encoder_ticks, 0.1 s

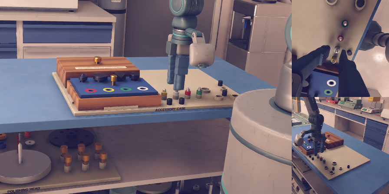R joints -40 32 124 -1 24 -73, 368 281 59, 0 0 -100, -92 -40 0, 31. Torso joints 236. Base. Camera -906 343 455, 94 2 -33, 5 -100 8
1594,2413,3459,2042,2318,1218,31,236,0,0,2048

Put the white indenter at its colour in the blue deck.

1595,2439,3459,2042,2293,1218,31,236,0,0,2048
